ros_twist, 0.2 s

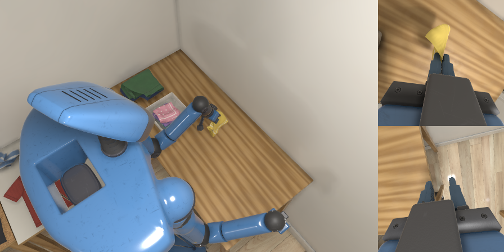R 458 -411 959, 38 2 -93, -2 -100 -3, 34. L 553 150 997, 38 -3 -93, 24 -96 13, 6. Base. Camera -26 -515 2378, 28 44 -85, 80 -60 -5

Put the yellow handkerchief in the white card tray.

right_twist: {linear: {x: 0.000, y: 0.000, z: 0.000}, angular: {x: 0.00, y: 0.00, z: 0.00}}
right_gripper: {position: 0.034}
left_twist: {linear: {x: 0.030, y: 0.123, z: 0.007}, angular: {x: -0.21, y: -0.03, z: 0.67}}
left_gripper: {position: 0.005}
cmd_vel: {linear: {x: 0.000, y: 0.000}, angular: {z: 0.00}}
